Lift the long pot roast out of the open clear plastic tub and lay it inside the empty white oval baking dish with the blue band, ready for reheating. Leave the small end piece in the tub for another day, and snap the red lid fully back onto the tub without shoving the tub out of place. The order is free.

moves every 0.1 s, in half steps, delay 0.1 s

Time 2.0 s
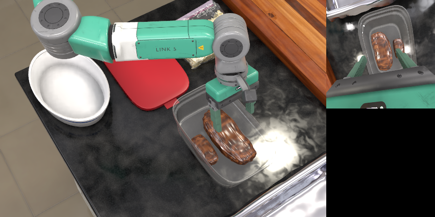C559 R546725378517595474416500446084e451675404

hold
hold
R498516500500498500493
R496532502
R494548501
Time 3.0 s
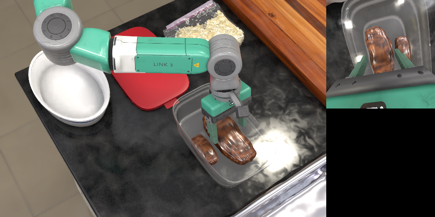C559 R545741379517595474416500445077e450683405

R498530500
R500528500
R500524500
R500522500500500500496
R500516502
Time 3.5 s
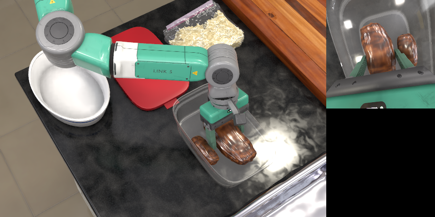C559 R545747378517595474416500446076e450687406

R500512502
R498506500500500500497
hold
R500504500500500500490
R500504500500500500490
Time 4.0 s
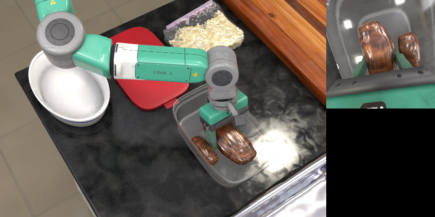C559 R545749378517595474416500446064e450688406

R500504500500500500490
R500504500500500500490
R500504500500500500490
hold
hold
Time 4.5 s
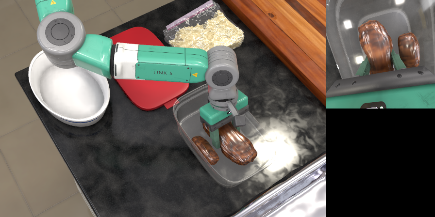C559 R545749378517595474416500446053e450688406

hold
R498486502e498486496
R498466502500500500490
R500446500
R502430498500500500497
R500408498
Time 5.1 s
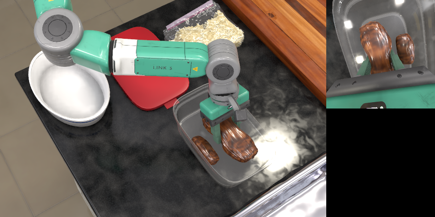C559 R545742379517595474416500446049e449685405

R494398501
R473400509502498500500e473452485
R446416519502498502494e449458483
R417450528504498502500e425478485
R400480534506496503500
